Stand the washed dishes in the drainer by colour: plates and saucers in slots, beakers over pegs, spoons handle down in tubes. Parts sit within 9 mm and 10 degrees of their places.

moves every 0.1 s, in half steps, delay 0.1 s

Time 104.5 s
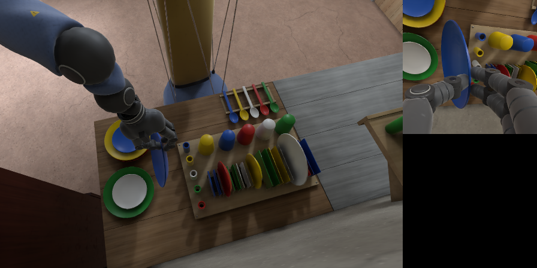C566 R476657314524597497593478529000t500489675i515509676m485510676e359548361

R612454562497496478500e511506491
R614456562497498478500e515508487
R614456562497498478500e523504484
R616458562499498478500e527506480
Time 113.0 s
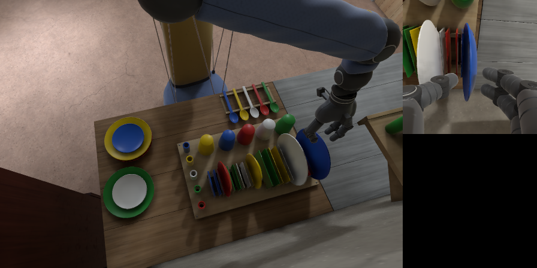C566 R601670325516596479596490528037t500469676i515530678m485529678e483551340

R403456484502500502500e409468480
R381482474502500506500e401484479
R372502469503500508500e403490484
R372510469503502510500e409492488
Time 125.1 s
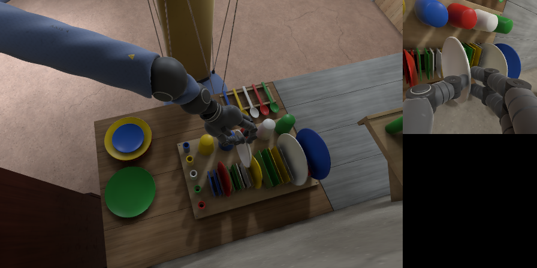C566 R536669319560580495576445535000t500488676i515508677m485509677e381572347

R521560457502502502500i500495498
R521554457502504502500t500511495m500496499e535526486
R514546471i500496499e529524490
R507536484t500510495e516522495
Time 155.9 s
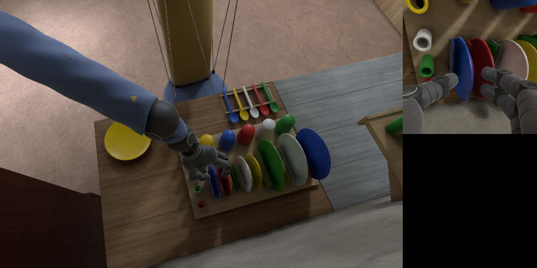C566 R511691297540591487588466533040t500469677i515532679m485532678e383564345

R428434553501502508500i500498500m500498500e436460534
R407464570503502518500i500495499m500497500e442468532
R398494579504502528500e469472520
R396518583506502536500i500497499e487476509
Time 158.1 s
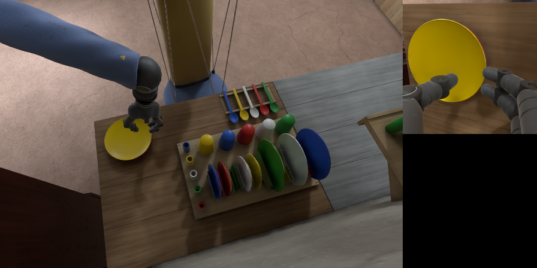C566 R441706346476597494593525526038t500469677i515530678m485530678e375560350

R510516507t500505500i500495500m500494500
R519536509
R517550509t500505500i500495500m500494500e515550489
R510552507498500500500t500505500i500495500m500494500
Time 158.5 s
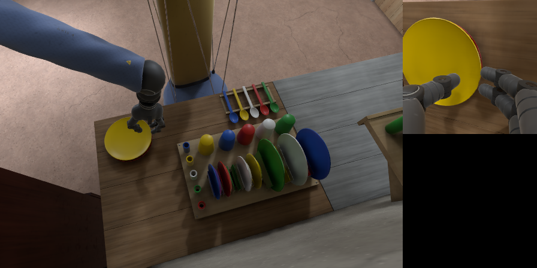C566 R444713347476597494593525526028t500474676i515525678m485525678e378565348

R498546506t500505500i500495500m500494500e487552507
R492532501t500505500i500495500m500494500e483540511
R492516501t500505500i500495500m500494500
Rt500505500i500495500m500494500
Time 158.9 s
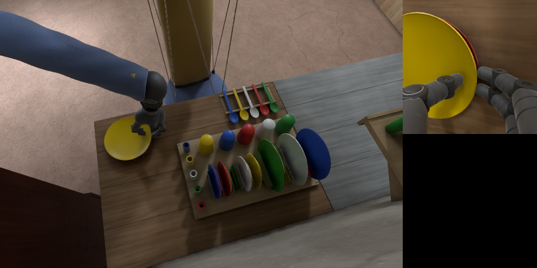C566 R443721347476597493593525526016t500480676i515519678m485518678e377573348

Rt500505500i500495500m500494500
Rt500505500i500494500m500499499
Rt500502500i500494500
Ri500499500m500497499
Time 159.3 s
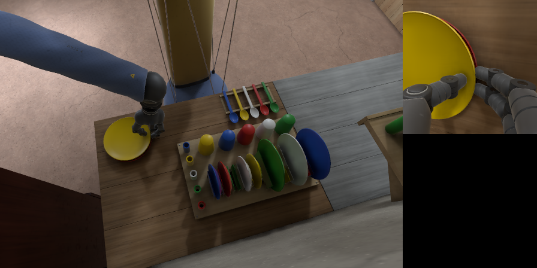C566 R443721347476597493593525526009t500484677i515515679m485516678e377573348

Rt500505498i500496498m500492498
Rt500510496i500492496m500489497
Rt500514494i500489495m500487495
Rm500489496
Rm500488496
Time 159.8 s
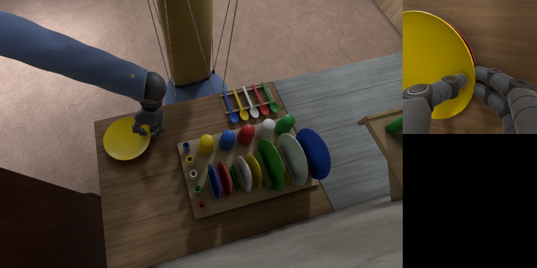C566 R443721347476597493593525526005t500485676i515513678m485513678e377573348

hold
R500494502
R498476502
R494452500
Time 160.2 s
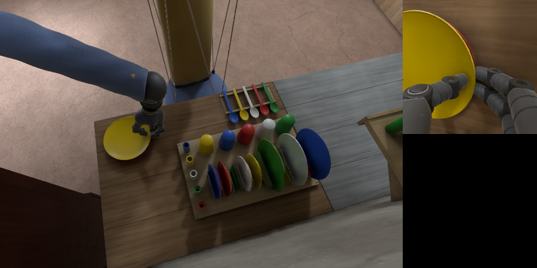C566 R443720347476597493593525526004t500486676i515513678m485513678e377572349

R486428497500500498500
R474416494502500494500
R458408491505502488500e399450566
R447408488505502484500e378452588
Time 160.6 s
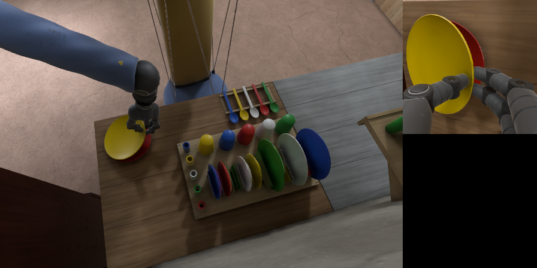C566 R439706346479598494594522526000t500487676i515510676m485509677e362562357

R441418486505500480500t500512495i500493498m500494498
R441432486505500480500
R441438484505500478500
R472430492505500480500
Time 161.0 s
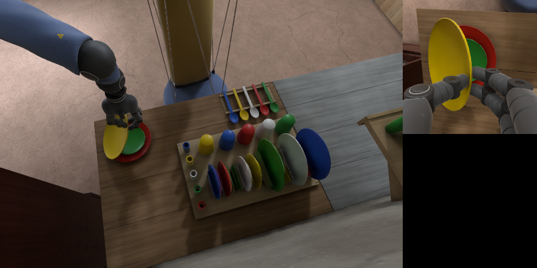C566 R427689343494600498596507526000t500488676i515509676m485508677e337559380

R528414506503498482500
R579406517499498486500e502474502
R607412523497498484500e517470485
R617422526497498482500e517476481
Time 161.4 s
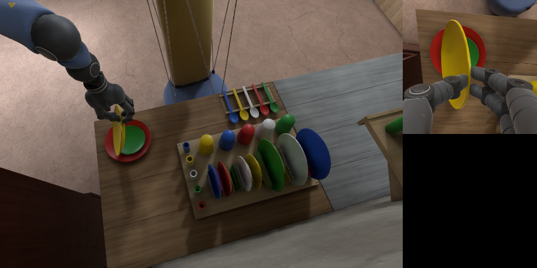C566 R435672344507600499596494528000t500488676i515509676m485508677e334555384

R616430528499498478500t500513494m500494497e517482483
R616436528500498476500e521482481
R621436526498496474500
R623438526498496474500
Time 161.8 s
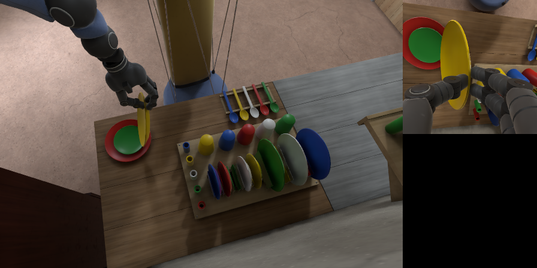C566 R459658349522598497594480529000t500488676i515509676m485508677e339550378

R627440524498498472500e524490478
R629444523498498472500e528490474
R629446521498496472500e534492470
R629450521498496474500e538496464
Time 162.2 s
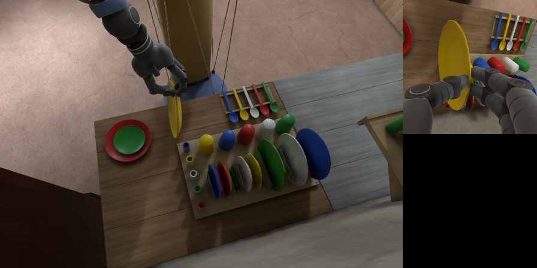C566 R486646354539592496588464532000t500488676i515509676m485508677e348546370

R629452519498498476500e551496457
R633454515498498476500e559498454
R636458511497498478500e567496450
R638466509497498482500e584496443
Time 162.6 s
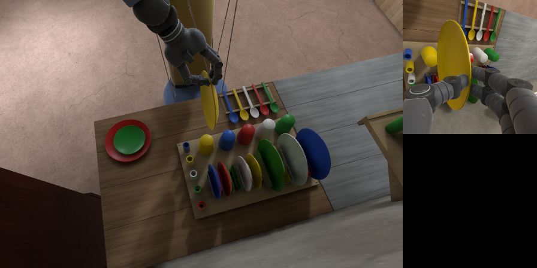C566 R513636357553585496580451534000t500488676i515509677m485508677e363543359

R640470503499500486500e598490440
R640480497e616494438
R641492487e628496440
R634512473498500496500e622510448
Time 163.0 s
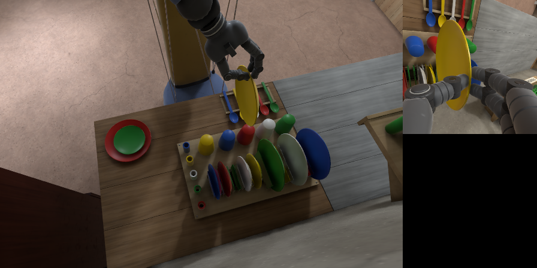C566 R541631356559581496577446535000t500488676i515509677m485508677e389539346

R617536458e603526459
R583550451e574538471
R549550457m500494499
R520534471
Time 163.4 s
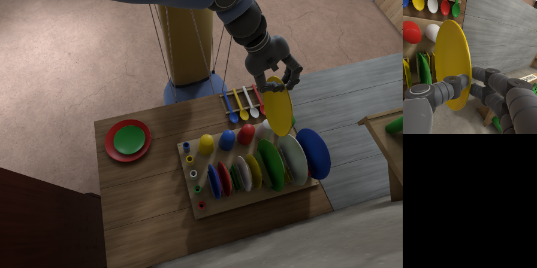C566 R563639347559580496576446536000t500488676i515509677m485509677e407544339

R507516488
hold
hold
hold
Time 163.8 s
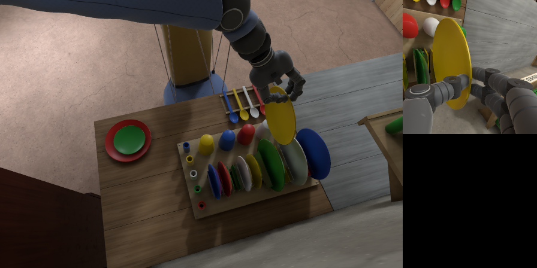C566 R564642345560580495576445536000t500488676i515509677m485509678e408546338

R502498502
R502500500
R505510486t500511495i500495499m500495498
R512522471i500496499
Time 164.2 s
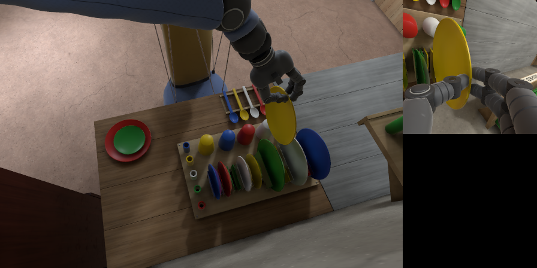C566 R565643344560580495576445536000t500488676i515509677m485509678e408547338

R517534457500498498500t500510495m500496498
R517540451m500496499e504530494
R517540449t500510496i500496499
R517538451498498498500t500509496m500496499
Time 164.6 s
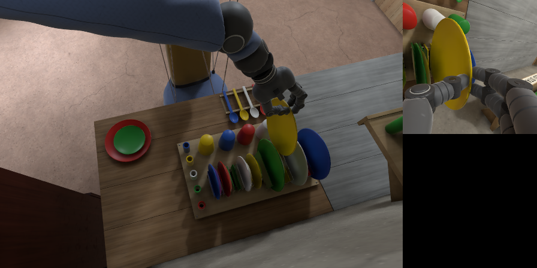C566 R568650334561579496575444536000t500488676i515510677m485509678e411552337

R517536457
R513530461498500496500
R510530473500500498500e506526496
R505532482e510520497
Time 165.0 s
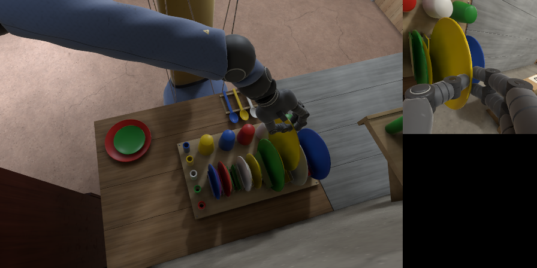C566 R571658325562578497573443537000t500489676i515510678m485509678e413558336

R503534486e510520497
R503536488
R501530488495504508500
R501526490493506518500
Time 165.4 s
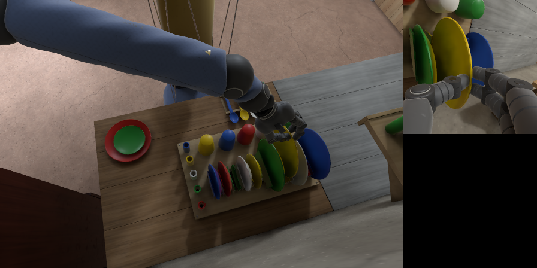C566 R571666321562578497574443537000t500489676i515510678m485509678e416561335

R507520492492508528500
R510522495492508536500
R512520495489510539500e623454494
R512522495487510539500e628452501
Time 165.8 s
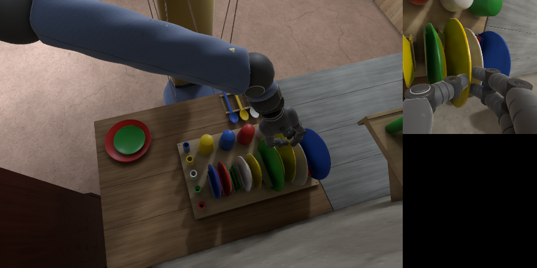C566 R572672319545589489585461536000t500488676i515510677m485509678e435554333

R511522493487510539500
R509520493489510537500
R508512497492506526500
R504508500495504514500
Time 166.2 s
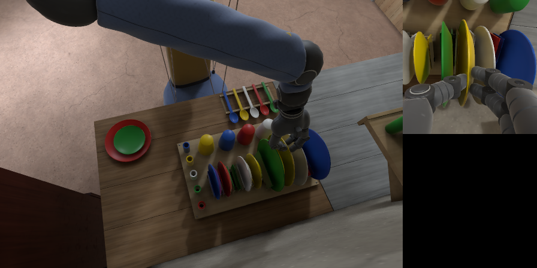C566 R573677316520596480594487531000t500488676i515510677m485509678e457548335

hold
R498506502
R500506500500500502500
R502506502
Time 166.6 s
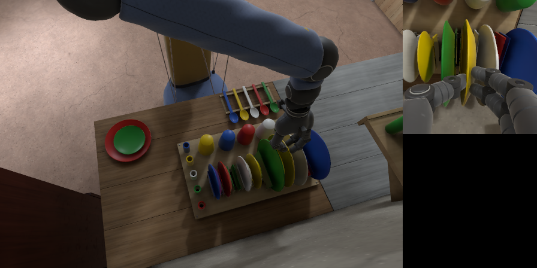C566 R573677316517596479595490531000t500487676i515510677m485509678e460548335

R502498502500500500500
hold
hold
R500498504
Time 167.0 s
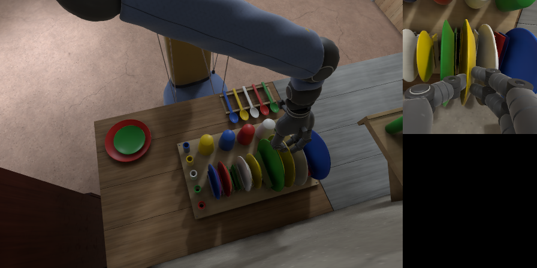C566 R574677316517596479595490531000t500487676i515510677m485510678e459548335

hold
R502496502
hold
hold
hold
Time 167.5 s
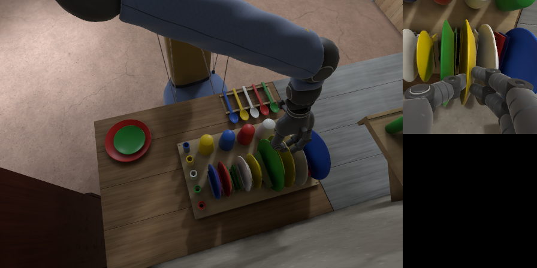C566 R574677316517596479595490531000t500487676i515510677m485510678e459548335

R500498504t500508497i500497500m500497499
R500502504t500503499i500499500m500499500
R500506504500500502500t500499500i500501500m500501500
R500506504500500504500t500498500i500502500m500502500
Rt500497500i500504500m500504500
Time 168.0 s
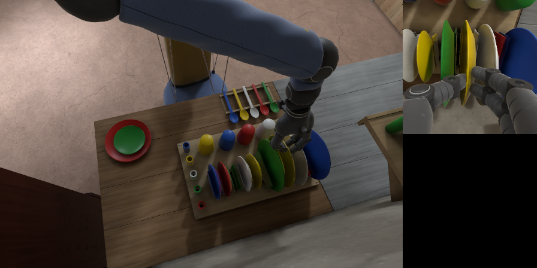C566 R573677316517596479595490531002t500486677i515511678m485510678e460548335

Rt500496500i500505500m500504500
Rt500488500i500513500m500514500
Rt500485500i500515501m500517500
Rm500515500
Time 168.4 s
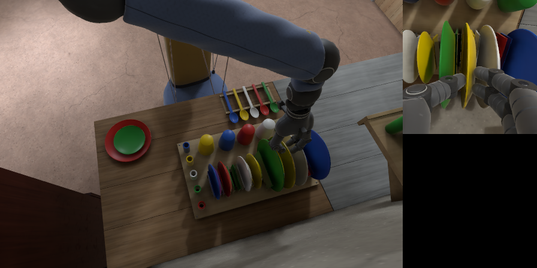C566 R573678316516596479595491531018t500478677i515520677m485518678e460548335

Ri500510500m500512500
Ri500509501m500511501
Ri500509501m500511501
R506496504i500509501
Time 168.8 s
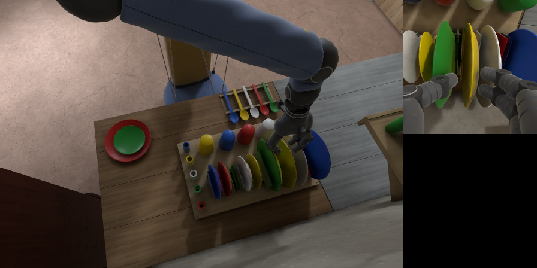C566 R572678316516596479595491531035t500469677i515526677m485526677e460548335

R503474508m500511502
R493448516i500508502
R461432519i500504501e456454503
R424436521i500497500m500497500e424456501
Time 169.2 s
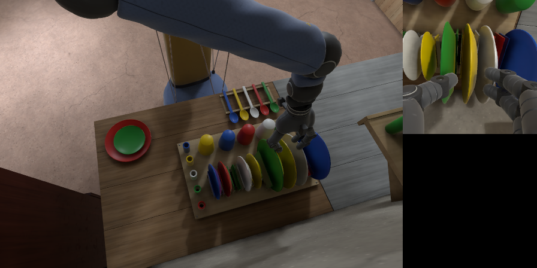C566 R571671318516596479595491531044t500469677i515535679m485536679e455542336

R393462519502500504500i500495500m500494500e406472500
R375490518503502508500m500494500e404484502
R369508515503502510500i500497500e408492504
R371514517503502512500e411494506
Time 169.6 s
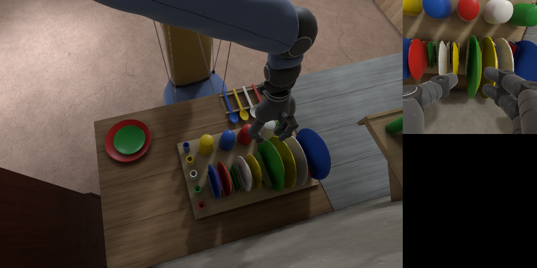C566 R548665321513597479595493530040t500469677i515531679m485531679e435537336

R371516517503502514500
R369518517503502516500
R369518517505502516500e425502511
R369522517505502518500e433502512
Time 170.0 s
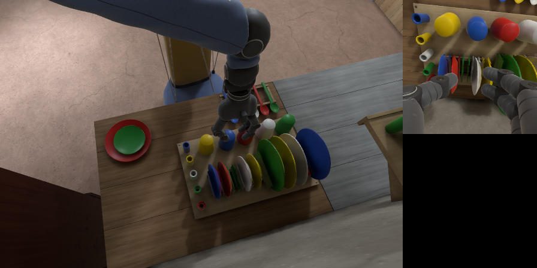C566 R520669324504598481596502529039t500469677i515530679m485530679e417536338

R371522517505502518500e433502514
R371524517505504518500e437510514
R371524515505504518500e435508516
R371526517505502518500e435512518
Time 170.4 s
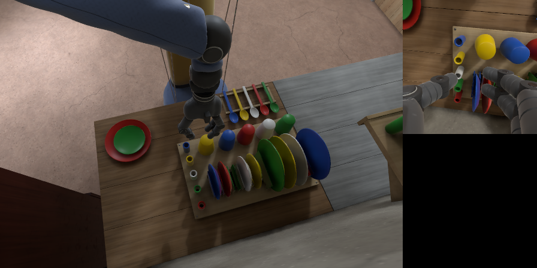C566 R492674327492598484596512527039t500469677i515530679m485530679e403537342

R371528517505502518500e439516518
R369528517503502518500e437516520
R371528515503504518500e432516522
R373530516503504516500e434522524
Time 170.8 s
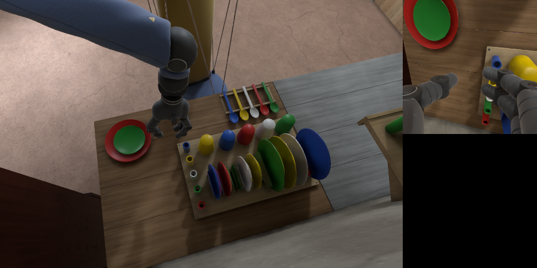C566 R464680330481597487594522526039t500469677i515530679m485530679e388539346

R375532516503502516500e428520527
R373532516503502514500e428524531
R373534516503502512500e423526537
R375534514501502510500e419528543
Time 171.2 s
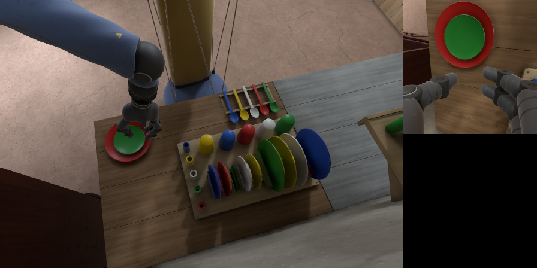C566 R437687332471595490592531525039t500469677i515530679m485530679e372544353

R379538514499500508500e415534548
R389540513
R415538510500500502500e427546547
R445528506e443548538
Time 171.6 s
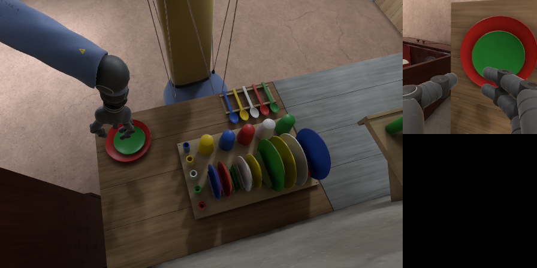C566 R412696335467594491591534525039t500469677i515530679m485530679e355551364

R476514502e468534522
hold
hold
R504496502
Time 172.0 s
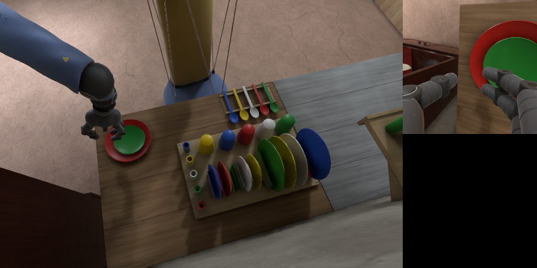C566 R407699335467594491591534525039t500469677i515530679m485530679e351555366

R500502502
R486522501e481536513
R472544502e475554516
R460566503
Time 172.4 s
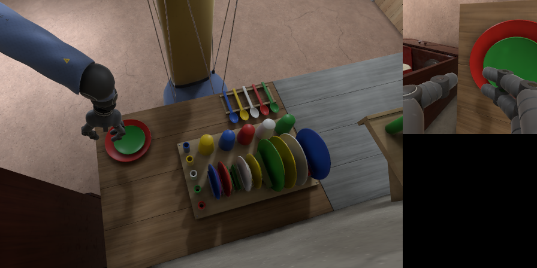C566 R405703335467594491591534525039t500469677i515530679m485530679e348560368

R460574501498500500500
R474562502
R492542501
R506528504e504524498
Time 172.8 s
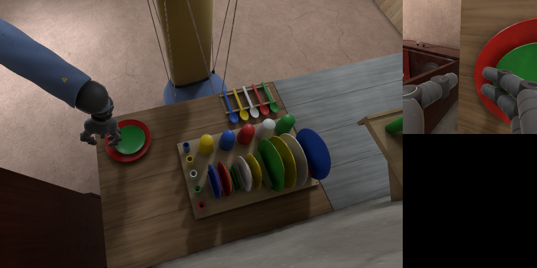C566 R398717334467594491591534525039t500469677i515530679m485530679e348567368

R514520507500500500500e509522493
R523510510
R533504510
R539498513
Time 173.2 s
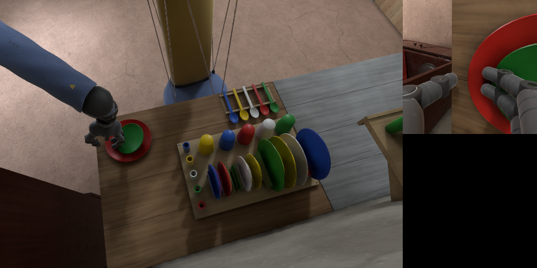C566 R401721335467594491591534525038t500469677i515529678m485530678e351570366

R541498515i500501499m500500499
R541498513
R537494511
R526474508e509490491
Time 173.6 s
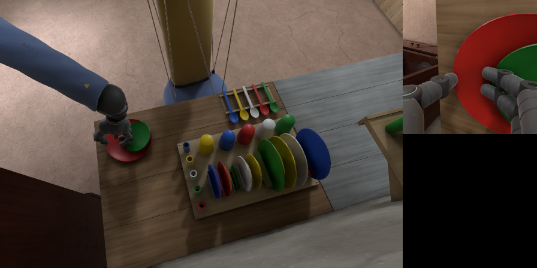C566 R410722338467594491590534525038t500469677i515529677m485529678e357571361

R522458507e502480496
R549460515500500498500i500500501e521482481
R584474526500500496500e553492463
R608482531m500500501
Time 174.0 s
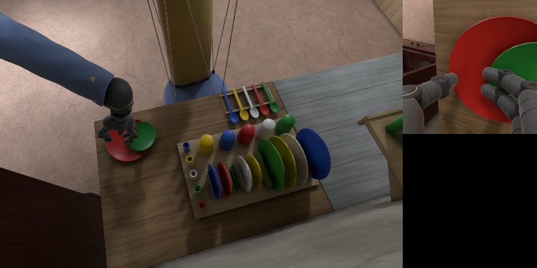C566 R418715340468594491591533525039t500469677i515530678m485530677e363567356

R614484532502500496500
R610486533
R598488531502500496500e575506461
R575490523e558502470
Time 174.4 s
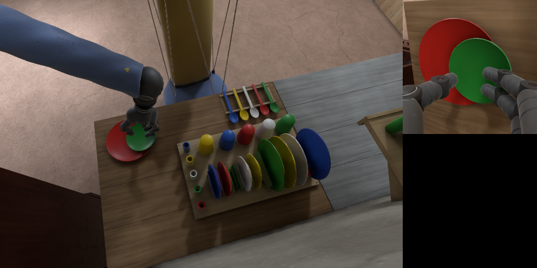C566 R441712346470595491591531525039t500469677i515530678m485530678e381569346

R551492517e537504482
R527494510500500498500e514502493
hold
hold
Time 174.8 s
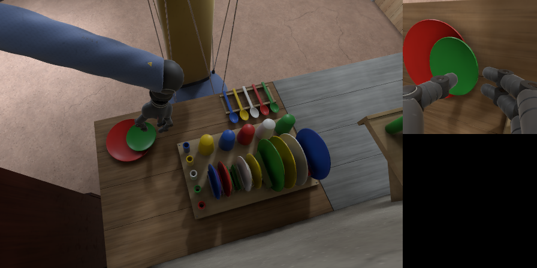C566 R450712349471595492592530525039t500469677i515530678m485530678e387569344

hold
R498516500t500505500i500495500m500495500
R494536498t500506500i500494500m500494500
R490544497t500506500i500494500m500494500
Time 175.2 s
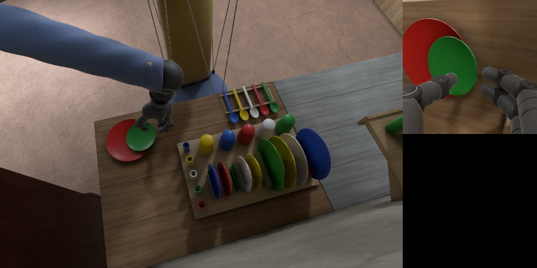C566 R450714348471595492592530525034t500471677i515528678m485528678e387571344

R490536497t500506500i500494500m500494500
R494520502t500506500i500494500m500494500
Rt500506500i500494500m500494500
Rt500506500i500494500m500494500
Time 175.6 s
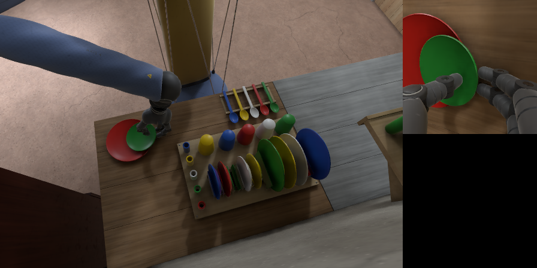C566 R448721348471595492592530526019t500478677i515520678m485520678e387575344

Rt500506500i500494500m500494500
Rt500506500i500494500m500494500
Rt500506500i500494500m500494500
Rt500506500i500494500m500494500
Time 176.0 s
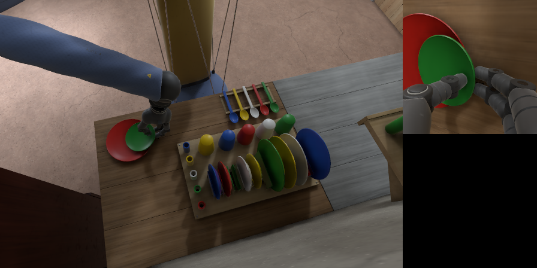C566 R448721348471595492592530526005t500486677i515514679m485514679e387575344

Rt500502499i500498499m500498499
Rt500506497i500495497m500495497
Rt500511494i500491495m500491495
Rt500514493i500489495m500489495
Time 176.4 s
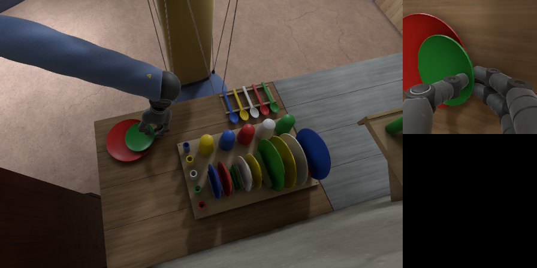C566 R448721348471595492592530526002t500487677i515512678m485512678e387575344

hold
hold
R494476502503500492500e453482519
R486452499505500484500e411468540
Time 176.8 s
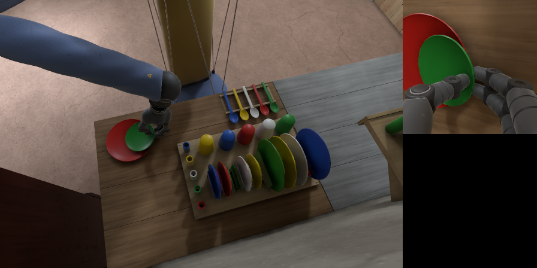C566 R448719348473596492592528526001t500488676i515511678m485511678e384573345

R484436497505502478500e390458553
R492430495503500478500
R525414492502498476500
R559402486502498472500i500493498m500493498
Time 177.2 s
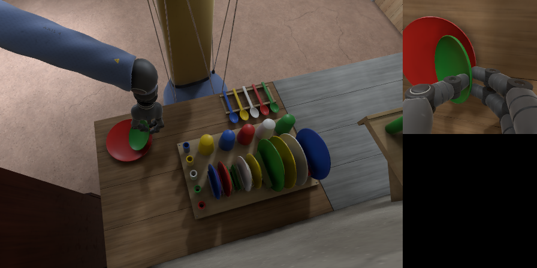C566 R448705346489599495595512527000t500488676i515509676m485509676e365565355

R583400484500496466500e447468539
R593402482499496460500
R600408481499494456500
R602414479499494452500
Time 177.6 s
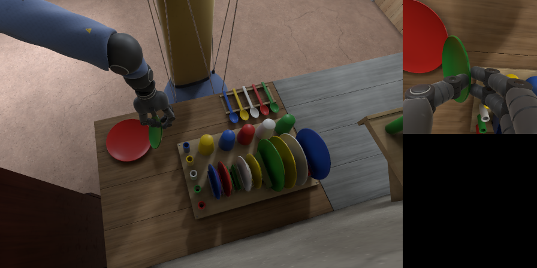C566 R467685342516599495594487530000t500488676i515509677m485509677e354559363

R606418477499494450500e453506539
R608424473499496452500
R614430470499496456500
R618438468499496460500
